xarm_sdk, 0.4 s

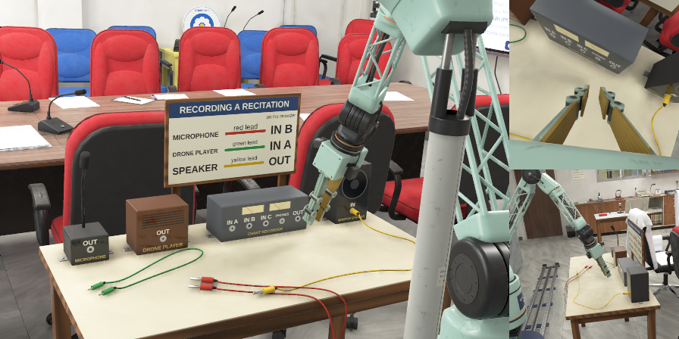R 790 -93 98, 36 11 -93, 35 -94 2, 28. Base. Camera -739 888 780, 85 -44 -29, -44 -90 5
arm.set_servo_cartesian([789.6, -93.0, 98.2, 178.6, -21.9, 21.2])
arm.set_gripper_position(133)
base.move(0.0, 0.0, 0.0)

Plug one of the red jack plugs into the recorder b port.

arm.set_servo_cartesian([757.7, 7.5, 97.5, 179.7, -21.6, 30.9])
